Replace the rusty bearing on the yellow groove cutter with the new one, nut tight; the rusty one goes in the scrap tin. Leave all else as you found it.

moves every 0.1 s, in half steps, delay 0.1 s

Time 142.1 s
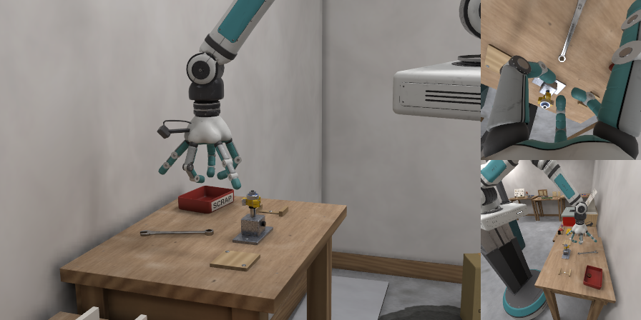C514 R481594604500600500563500577037t500474632i613464629m515521632r485521632l387463629e551458589

R574450484
R563464487
R543476492
R524490496
hold
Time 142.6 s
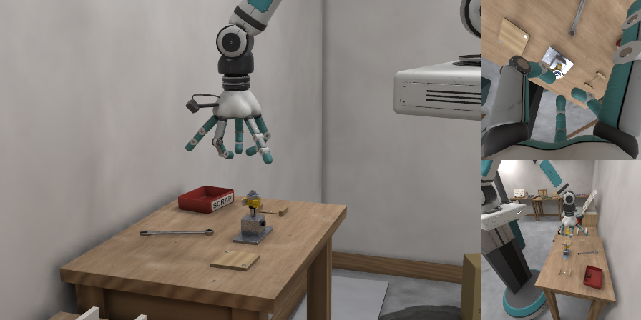C514 R498582600500600500563500577037t500474632i613464629m515521632r485521632l387463629e564442586

hold
hold
hold
hold
hold
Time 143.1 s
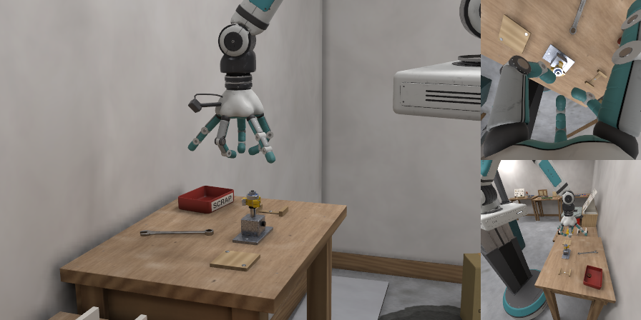C514 R498582600500600500563500577037t500474632i613464629m515521632r485521632l387463629e563442586

hold
hold
hold
hold
hold
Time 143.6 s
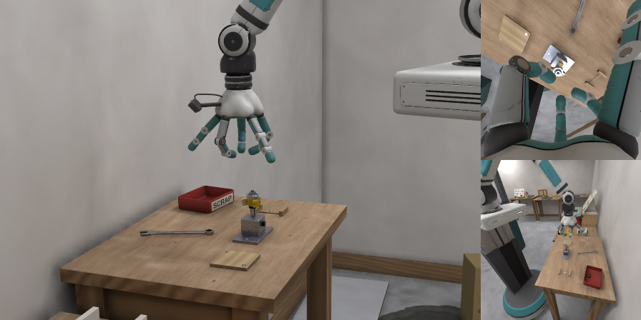C514 R498582600500600500563500577037t500474632i613464629m515521632r485521632l387463629e563442586

done
